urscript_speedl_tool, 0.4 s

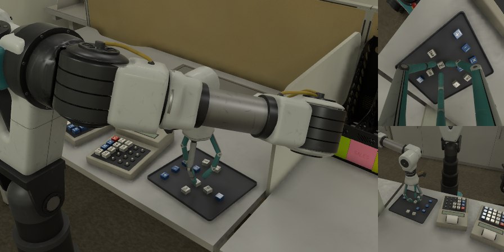R 32 786 945, 0 100 0, 35 0 94, 29, tips 0 -21 199, 18 11 199, -18 10 199. Camera 821, 1 55 84, 100 -1 0

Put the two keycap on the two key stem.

speedl(in_tool([-0.001, -0.001, 0.036, 0.00, 0.00, 0.03]), a=5)
rq_move(220)
set_thumb([0.000, 0.008, 0.000])
set_index([-0.006, -0.003, 0.000])
set_middle([0.008, -0.004, 0.000])
